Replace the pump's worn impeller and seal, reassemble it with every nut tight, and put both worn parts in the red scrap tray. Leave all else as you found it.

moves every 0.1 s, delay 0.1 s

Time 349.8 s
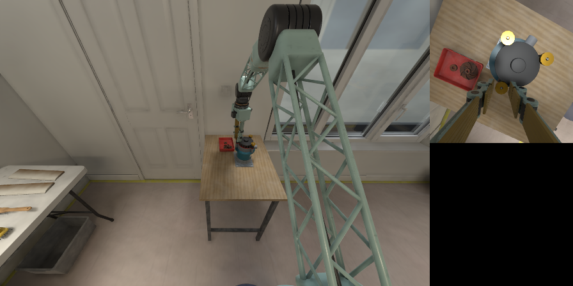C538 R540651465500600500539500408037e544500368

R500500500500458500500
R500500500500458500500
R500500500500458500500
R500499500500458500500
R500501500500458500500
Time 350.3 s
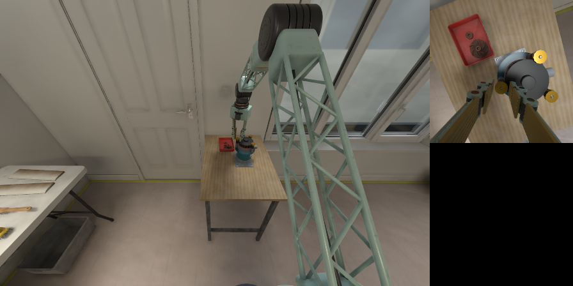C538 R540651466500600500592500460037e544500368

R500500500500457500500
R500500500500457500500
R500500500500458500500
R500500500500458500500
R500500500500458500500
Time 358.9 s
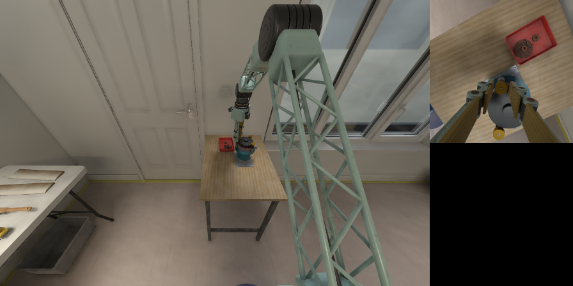C538 R540651465500600500552500585037e544500368

R500500500500458500500
R500500500500458500500
R500500500500459500481
R500500500500472500500
R500500500500488500500
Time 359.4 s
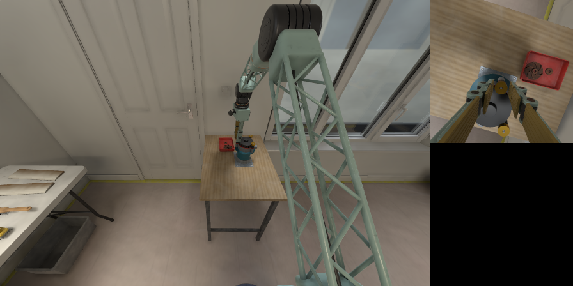C538 R540651465500600500480500598034e544500368

hold
R500500500500501500500
R500500500500514500500
R500500500500530500500
R500500500500540500500
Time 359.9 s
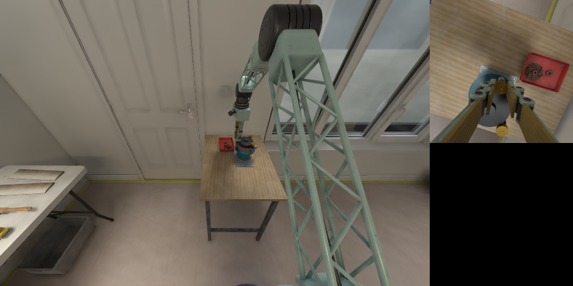C538 R540651465500600500488500599027e544500368

R500500500500543500500
R500500500500543500500
R500500500500542500500
R500500500500542500500
R500500500500542500500
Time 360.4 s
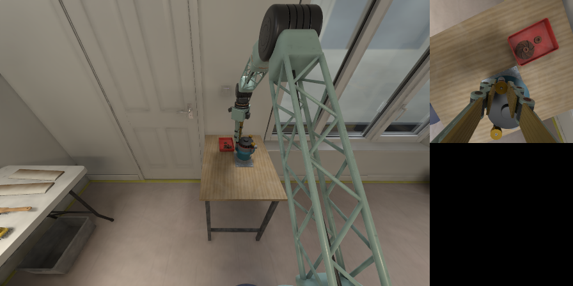C538 R540651465500600500560500580027e544500368

R500500500500542500500
R500500500500542500500
R500500500500542500500
R500500500500542500500
R500500500500542500500
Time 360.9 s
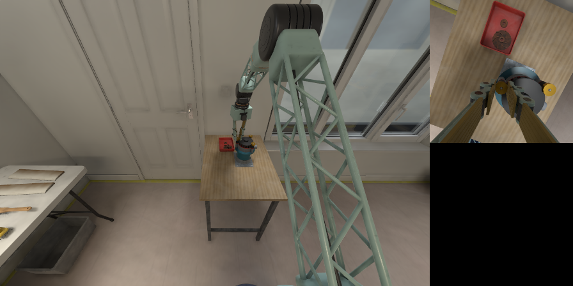C538 R540651465500600500599500517027e544500368

R500500500500543500500
R500500500500543500500
R500500500500542500500
R500500500499542500500
R500500500499542500500
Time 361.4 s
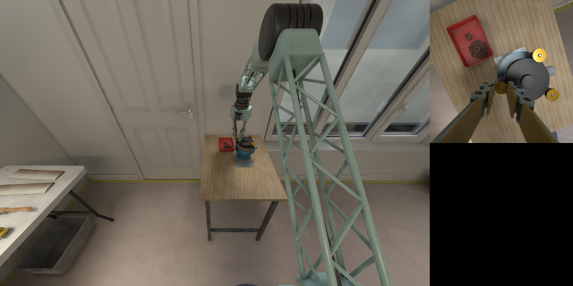C538 R540651465500600500583500444027e544500368

R500500500500542500500
R500500500500542500500
R500500500500542500500
R500500500500543500500
R499500500500543500500
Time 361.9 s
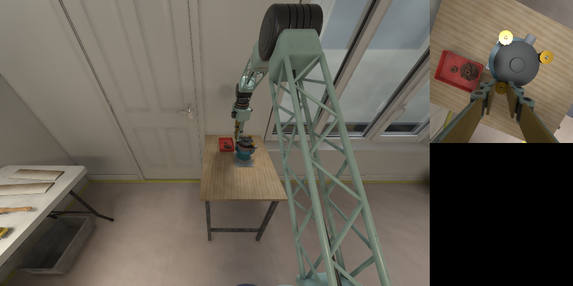C538 R540651465500600500521500402027e544500368

R499500500500542500500
R500500501500542500500
R500500501500542500500
R500500501500542500500
R499500501500542500500
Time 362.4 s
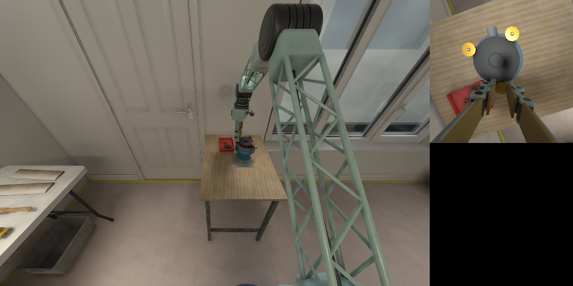C538 R540651465500600500447500415027e544500368

R499500501500542500500
R500500501500542500500
R500500501500540500500
R500500501500526500500
hold
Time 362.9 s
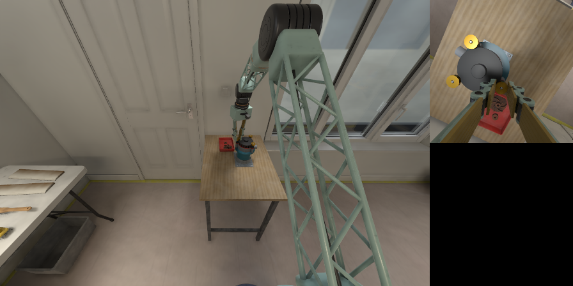C538 R540651465500600500404500472027e544500368

hold
hold
R500500501500500500510
hold
hold
hold
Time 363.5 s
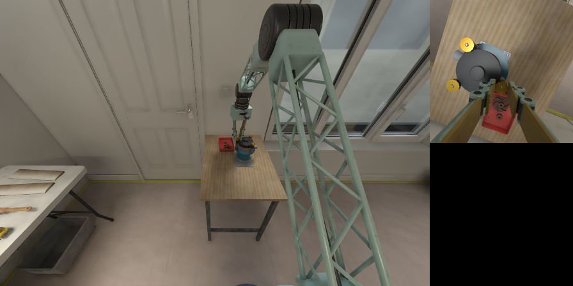C538 R540651465500600500403500476036e544500368

R500500500500490500500
R500500500500474500500
R500500500500462500500
R500500500500458500500
R500500500500458500500
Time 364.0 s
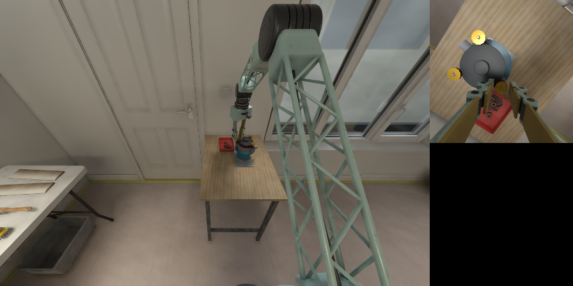C538 R540651466500600500415500447037e544500368

R500500500500458500500
R500500500500458500500
R500500500500457500500
R500500500500458500500
R500500500500458500500
